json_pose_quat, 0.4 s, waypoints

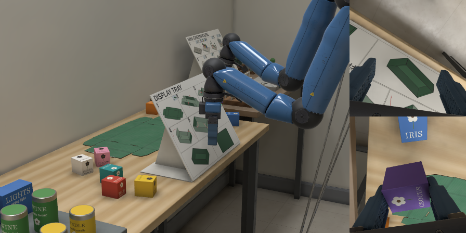R 459 -488 133, 25 2 -97, -7 100 0, 58. L 459 46 113, 0 0 -100, 0 100 0, 94. Base. Camera 418 1701 653, 10 -96 -27, -100 -10 0
{"right": {"position": [0.459, -0.488, 0.133], "rotation": [0.127, -0.034, 0.991, 0.005], "gripper": 0.058}, "left": {"position": [0.459, 0.046, 0.113], "rotation": [0.000, 0.000, 1.000, 0.000], "gripper": 0.094}, "base": [0.000, 0.000, 0.000]}

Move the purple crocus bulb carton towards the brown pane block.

{"right": {"position": [0.475, -0.534, 0.071], "rotation": [0.128, -0.034, 0.991, 0.001], "gripper": 0.048}, "left": {"position": [0.459, 0.047, 0.113]}}
